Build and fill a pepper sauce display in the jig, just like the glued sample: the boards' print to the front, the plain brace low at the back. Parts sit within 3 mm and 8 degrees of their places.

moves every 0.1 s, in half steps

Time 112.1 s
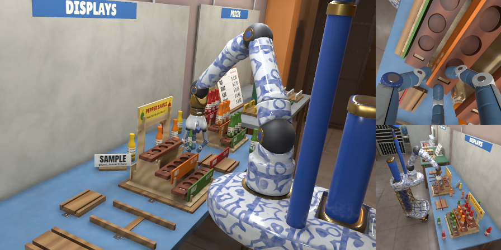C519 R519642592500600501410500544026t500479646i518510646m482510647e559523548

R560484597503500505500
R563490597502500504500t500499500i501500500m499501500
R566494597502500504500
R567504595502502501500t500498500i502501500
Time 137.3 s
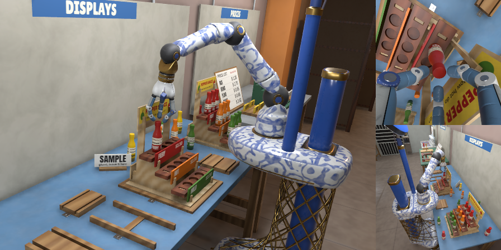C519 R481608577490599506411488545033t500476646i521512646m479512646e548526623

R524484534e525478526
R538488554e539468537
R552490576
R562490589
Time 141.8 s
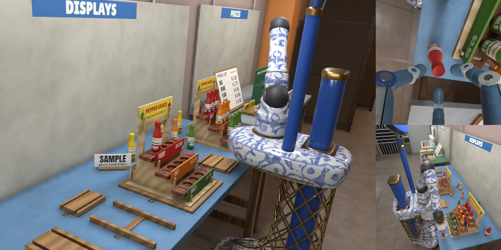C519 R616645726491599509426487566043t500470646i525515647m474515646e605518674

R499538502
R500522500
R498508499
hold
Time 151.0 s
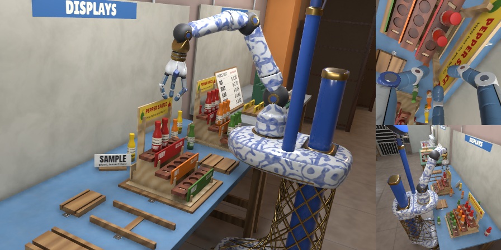C519 R490590600489599506412487546033t500475647i522512647m479512647e566514639

R526490611502506501500t500499500
R523498614502508501500i501501500m499501500
R519506613503510500500
R518510615504512501500t500499500m499501500
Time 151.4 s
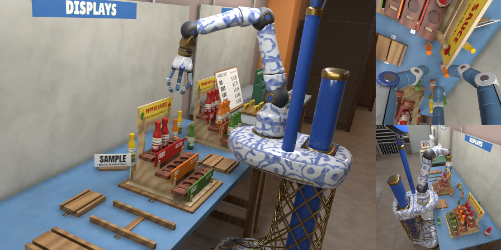C519 R495589623488599507415486550035t500474647i522513647m478513647e580509641

R512510615503514500500
R508510614503514500500t500499500m499501500
R504510616503516500500e506504528
R502510615503518500500t500499500i501500500
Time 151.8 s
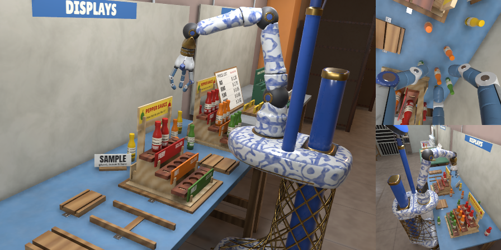C519 R497592647488599510420485559037t500473647i523513647m477514647e583509643

R499510615503520500500m499500500
R498510614503520500500t500499500i501501500m499500500
R499512615503522500500
R501512614503522500500t500499500i501501500
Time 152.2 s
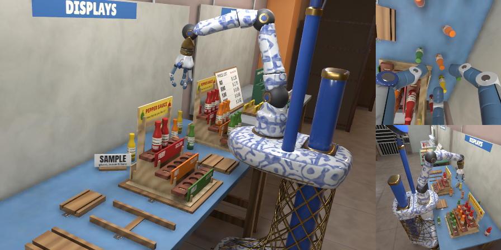C519 R497594671491599512430485569039t500473647i524514647m476514647e581511652

R501514614504524501500
R502516615504524501500t500499500m499501500
R506518613504524501500e487524551
R509520613504522501500
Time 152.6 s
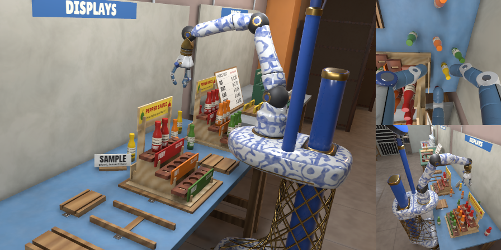C519 R498597695493599515442484580041t500472647i524514647m475514647e578516662

R512522613504522501500
R514524609504522501500t500499500i501500500m499500500
R520528609503522503500
R524530607503522503500
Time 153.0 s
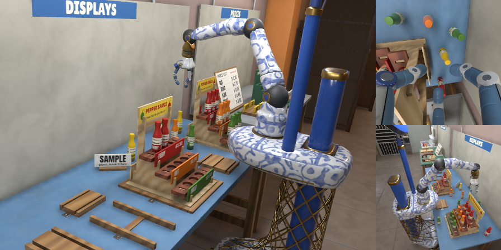C519 R501602718495598518456482588042t500471647i525514647m475515647e575522672

R528534605504520501500
R532536603506520502500
R536538601505518504500e504536547
R538538600505518504500e505540548
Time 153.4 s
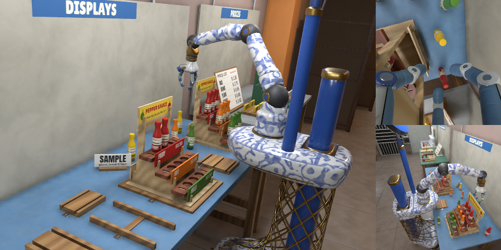C519 R508610740497598520469480593043t500471647i525514647m474514647e574529681

R540542600503518503500e504542547
R542546598504516501500e502544545
R544548595506516502500e503548544
R544550592505516504500
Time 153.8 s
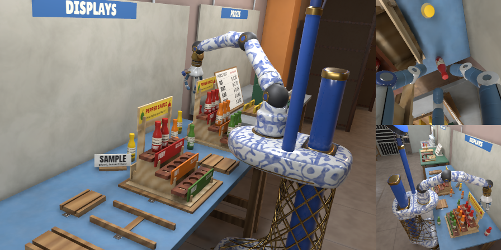C519 R517619760498597523481478596043t500471647i525514647m474514647e575539691

R545552591505514504500
R542556588503514503500
R540562581504512501500
R535564572504510501500
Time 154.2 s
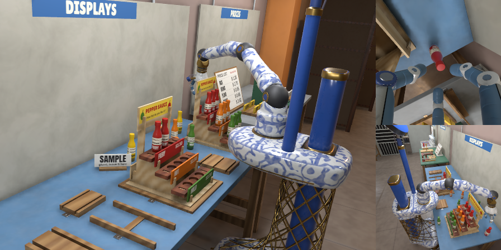C519 R526631779499597524491476597043t500471647i525514647m474514647e574553700

R524558550503506503500
R511548527503504503500
R502526510
R499508502
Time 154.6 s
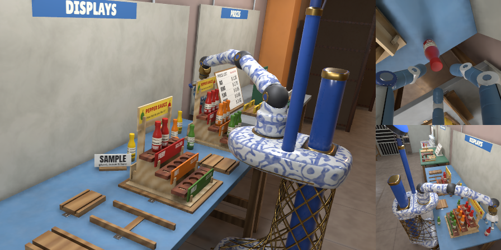C519 R529641786499597525495475597043t500471647i525514647m474514647e574562704

hold
hold
hold
hold
R499520502
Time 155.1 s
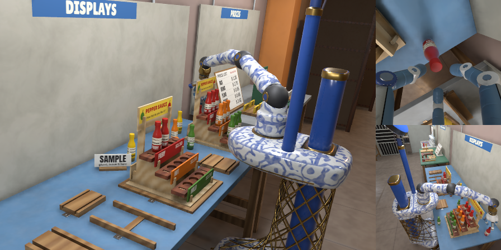C519 R529641786499597526495474596043t500471647i525514647m474514647e574562704

R497540503
R498550506
R499544507
R500528503
